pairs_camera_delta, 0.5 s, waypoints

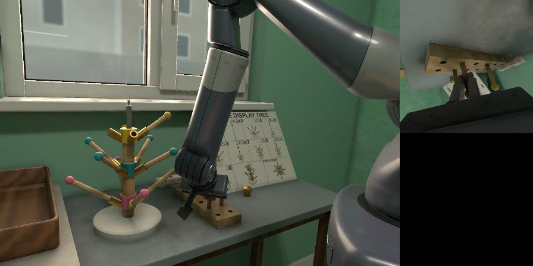R 27 171 728, 16 48 86, -97 -9 23, 10. Camera 357, 5 -98 -17

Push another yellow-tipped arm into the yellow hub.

position x=-15 y=-135 z=+1 rotation rx=-23.5 ry=-15.6 rz=-7.4 grip=-10
